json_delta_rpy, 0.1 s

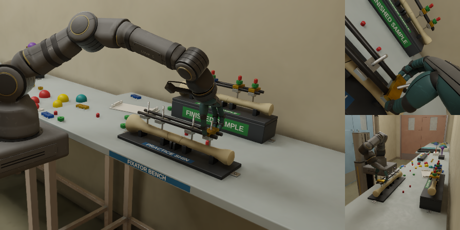R 360 -486 106, 0 -12 -99, 100 0 0, 51, tips 12 7 105, 20 70 105, 5 70 105. Base. Camera -409 -929 423, 76 57 -31, 62 -78 7

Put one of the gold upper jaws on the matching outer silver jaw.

{"arm": {"position": {"x": 0.7, "y": 0.0, "z": 2.3}, "grip": 0.70, "thumb": {"thumb_x": -0.1, "thumb_y": -1.3, "thumb_z": 0.0}}}
